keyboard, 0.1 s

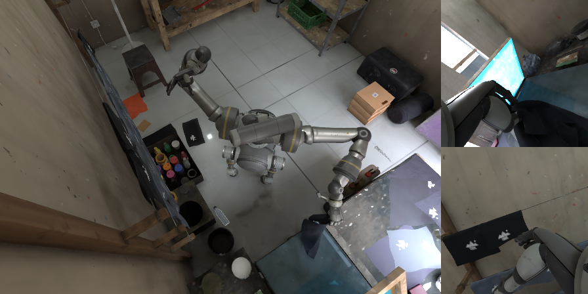R -202 841 670, -2 44 -90, -99 -15 -5, 81, tips 13 -10 103, 18 89 104, 3 90 105, -11 90 102, -24 88 86. L 540 1365 205, 10 94 -32, 7 31 95, 0, tips 15 -33 101, 18 -45 103, 3 -37 105, -11 -38 103, -23 -40 92. Camera 2253, -3 90 44, 100 3 0

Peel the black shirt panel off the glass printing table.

L> a1 r5 w2
